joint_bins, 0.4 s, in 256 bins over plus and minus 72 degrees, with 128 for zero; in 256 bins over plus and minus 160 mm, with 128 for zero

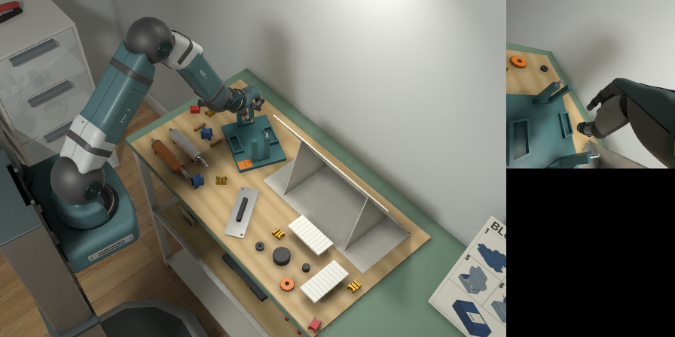R joints -15 44 112 -24 -13, 627 164 157, 23 -7 -97, 89 42 18, 17, tips 15 24 125, 15 69 125, 6 44 74. Torso joints 806. Base. Camera -35 -896 1467, 32 53 -78, 84 -55 -2

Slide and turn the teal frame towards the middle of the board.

124 131 125 125 106 47 128 128 128 128 128 128 128 128 128 128 128 128 128
